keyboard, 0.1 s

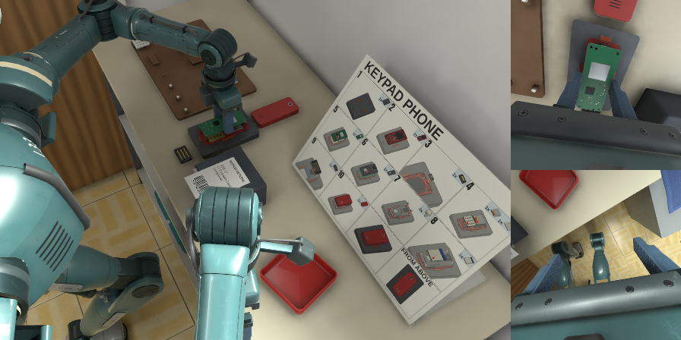R -27 621 248, 0 100 0, 21 0 -98, 110. L -72 791 737, 0 100 0, 48 0 -88, 43. Base. Camera 841, 0 80 60, 100 0 0

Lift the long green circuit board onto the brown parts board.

L> a2 r7 w10 x13
